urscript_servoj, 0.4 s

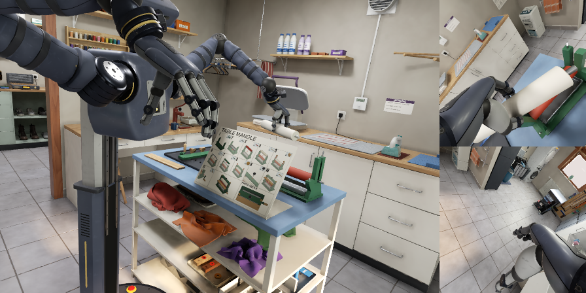R joints 41 119 -26 120 108 -58 17, 393 -444 416, 0 0 -100, 100 0 0, 96, tips 15 -12 123, 21 106 124, 4 106 125, -13 107 122, -28 104 102. L joints -24 133 -3 103 88 -41 77, 517 495 280, -7 -4 -100, -75 -66 7, 38, tips 15 -20 124, 23 -73 125, 6 -73 125, -10 -43 56, -22 -41 51. Torso joints 813. Base. Camera 579 -872 499, -24 94 -24, 96 27 10
servoj([0.7113, 2.0768, -0.4600, 2.0887, 1.8775, -1.0177, 0.2932]) # right
rq_move(0) # right
set_thumb([0.015, -0.012, 0.123]) # right
set_index([0.021, 0.106, 0.124]) # right
set_middle([0.004, 0.106, 0.125]) # right
set_ring([-0.013, 0.107, 0.122]) # right
set_little([-0.028, 0.104, 0.102]) # right
servoj([-0.4203, 2.3147, -0.0543, 1.7898, 1.5299, -0.7132, 1.3507]) # left
rq_move(153) # left
set_thumb([0.015, -0.020, 0.124]) # left
set_index([0.023, -0.073, 0.125]) # left
set_middle([0.006, -0.073, 0.125]) # left
set_ring([-0.010, -0.043, 0.056]) # left
set_little([-0.022, -0.041, 0.051]) # left
set_torso([0.813])
set_base([0.000, 0.000, 0.0000])

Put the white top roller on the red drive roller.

servoj([0.7219, 2.0806, -0.4677, 2.0883, 1.8845, -1.0192, 0.2861]) # right
servoj([-0.8446, 2.3863, 0.3624, 1.5606, 1.4104, -0.9607, 1.7313]) # left
rq_move(192) # left
set_thumb([0.020, -0.065, 0.105]) # left
set_index([0.021, -0.048, 0.118]) # left
set_middle([0.005, -0.050, 0.116]) # left
set_little([-0.021, -0.041, 0.051]) # left
set_torso([0.812])
